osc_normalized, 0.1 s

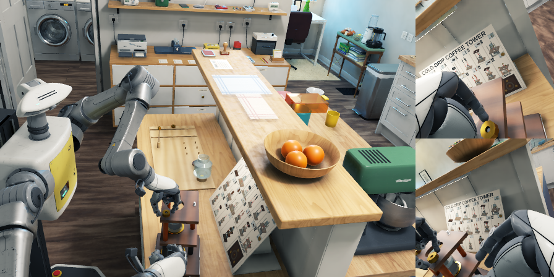R 524 -361 1090, -29 82 -50, 94 33 0, 19, tips 16 33 134, 25 69 135, 6 68 135, -11 69 131. L 510 -179 1076, 0 1 -100, -90 -44 0, 17, tips 15 -28 134, 17 -75 135, 7 -47 80, -11 -44 71. Base. Camera 591 -1080 1888, 3 86 -50, 100 1 8

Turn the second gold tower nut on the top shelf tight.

[0.000, 0.000, 0.000, 0.000, 0.000, 0.000, 0.63, 0.000, 0.000, 0.000, 0.000, 0.000, 0.000, 0.000, 0.000, 0.000, 0.000, 0.000, 0.000, -0.001, -0.002, -0.004, 0.003, 0.000, -0.028, 0.76, 0.006, -0.013, 0.000, 0.006, 0.012, 0.000, 0.000, 0.000, 0.000, 0.000, 0.000, 0.000, 0.000, 0.000, 0.000]
